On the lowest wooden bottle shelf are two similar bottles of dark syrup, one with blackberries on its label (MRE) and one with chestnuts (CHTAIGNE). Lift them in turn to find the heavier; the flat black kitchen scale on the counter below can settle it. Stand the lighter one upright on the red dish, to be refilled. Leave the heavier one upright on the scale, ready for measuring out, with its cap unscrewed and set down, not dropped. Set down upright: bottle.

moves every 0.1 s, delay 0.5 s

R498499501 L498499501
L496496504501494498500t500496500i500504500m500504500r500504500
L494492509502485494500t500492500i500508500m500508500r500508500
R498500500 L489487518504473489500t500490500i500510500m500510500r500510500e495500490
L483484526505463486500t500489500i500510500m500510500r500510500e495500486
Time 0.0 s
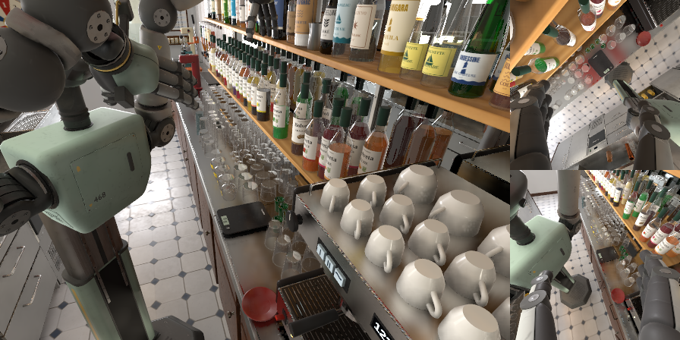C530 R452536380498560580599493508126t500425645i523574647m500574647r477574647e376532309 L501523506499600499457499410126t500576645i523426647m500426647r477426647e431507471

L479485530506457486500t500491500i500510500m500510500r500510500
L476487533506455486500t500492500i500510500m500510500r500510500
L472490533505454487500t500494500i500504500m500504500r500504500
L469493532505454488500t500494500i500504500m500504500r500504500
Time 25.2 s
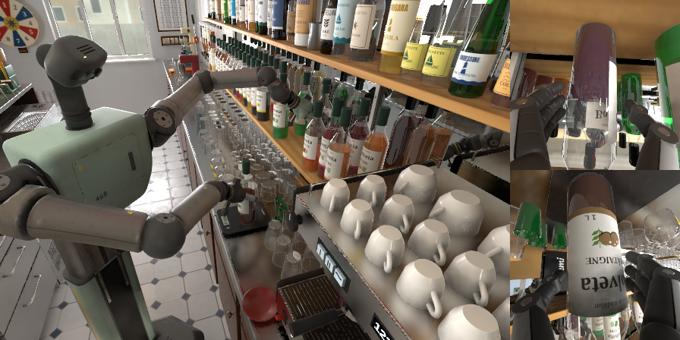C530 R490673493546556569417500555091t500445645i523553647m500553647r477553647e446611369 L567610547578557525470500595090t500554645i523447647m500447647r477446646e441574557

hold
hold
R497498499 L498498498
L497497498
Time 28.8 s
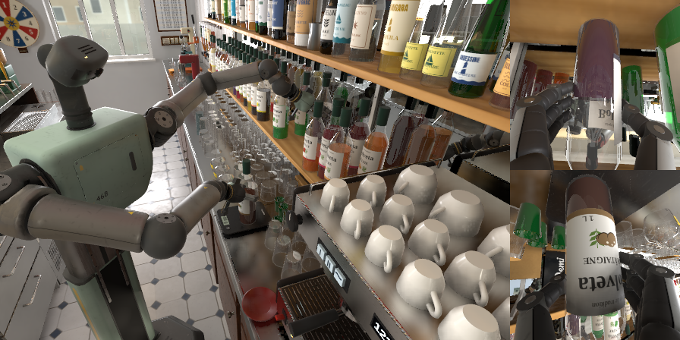C530 R489672493545556569417500555062t500457645i523539646m500537647r477532646e446611368 L568603547578557525470500595062t500541644i523461646m500462646r477462646e443575557

hold
L496496499
hold
R497497498 L493495498
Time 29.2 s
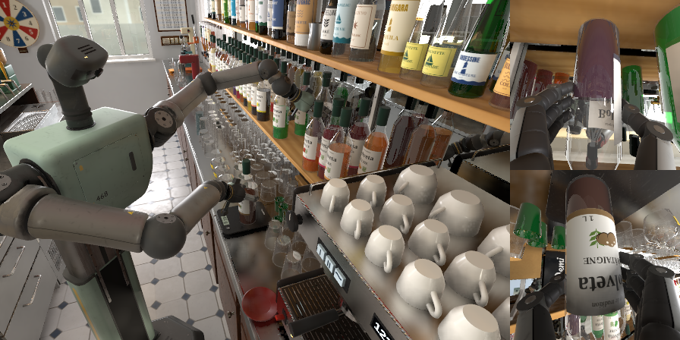C530 R489672493546556569417500555062t500457645i523539646m500537647r477532646e446611368 L567603547578557525470500595062t500541644i523461646m500462646r477462646e443575557

R494487495500502500500 L480495493
R492476491500504499500 L464496488500501499500
R490469483501506499500 L455496485500503500500
R488470472501507499500m500477495r500485497 L453495484500504500500
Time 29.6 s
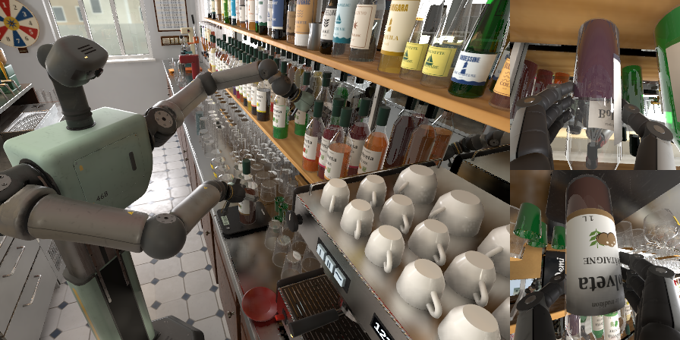C530 R489672493545556569417500555062t500457645i523539646m500537647r477531646e446611368 L567603547578557525470500595062t500541644i523461646m500462646r477462646e443575557

R488475463501509499500e498490474 L452496481500507500500
R490480457500510500500e497490471 L453497479500511500500
R491484455500510500500e494493472 L455497478500514500500
R493485455500511500500e493495472 L457498478500515501500
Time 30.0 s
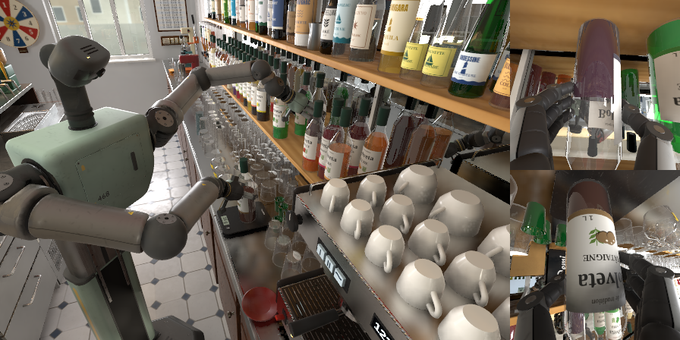C530 R488669491547557568418500557062t500458645i523539647m500537647r477530646e447610366 L561604544579557524470500595062t500541644i523461646m500462646r477462646e436570558

R497489455500512500500e493496473 L461498478500517501500
R501493455500512500500e492497475 L466497478500518500500
R505497454500512500500e490499476 L470497478500518500500
R508499453500513500500e490499477 L472497477500518500500
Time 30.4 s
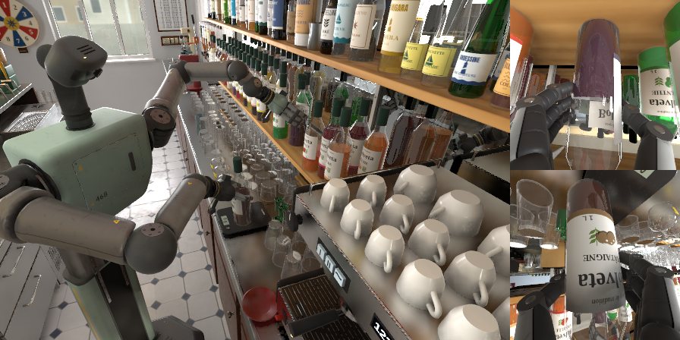C530 R484659474557556560427500568062t500458645i523539647m500537647r477530646e446606354 L539603535581557514483500599062t500541644i523462646m500462646r477462646e417565560

R509500453500513500500e489500478 L477499476500519499500
R509500453500513499500e488500479 L482501475501519499500
R508501453499513500500e489501480 L487503474502518499500
R508501455499513500500e490501483 L491505473502518499500
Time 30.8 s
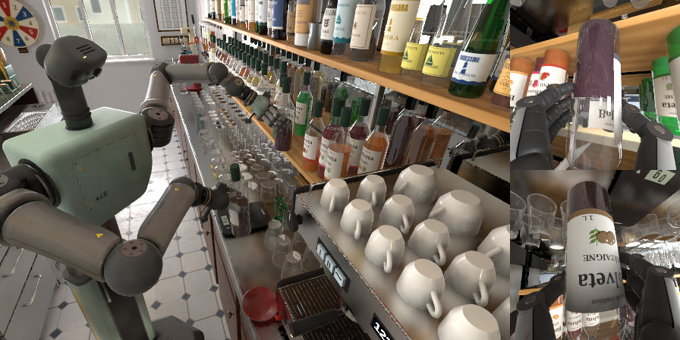C530 R484656454566556550440500580062t500458645i523539647m500537647r477530646e442604341 L524604525582557493508500600062t500541644i523462646m500462646r477462646e398567559

R509502457500512500500e488502483 L494505472502518499500
R509505460500511500500e489501484 L495506473503518499500
R509507463500510500500e489502486 L495506473503518499500
R509508464500509500500e488501487 L494506472503518499500
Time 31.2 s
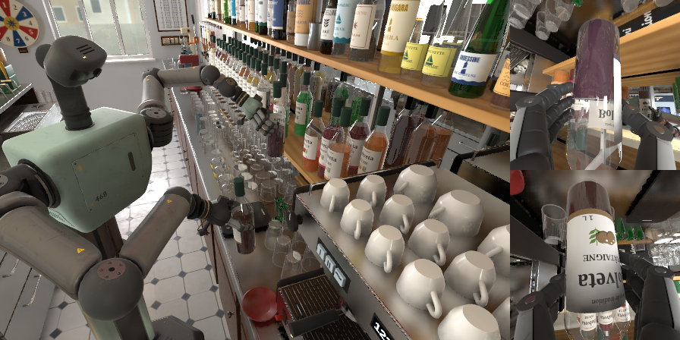C530 R490657434575556536457500590062t500458645i523539647m500537647r477530646e437604330 L516605514577557472535498594062t500541644i523462646m500462646r477462646e388573559

R508509464500509500500e488501488 L494506472503518499500
R508508466500508499500e489499488 L494505472503518498500
R506509472500506500500e491499489 L494507472503517499500
R505509476499505500500e493500493 L493509471505517499500
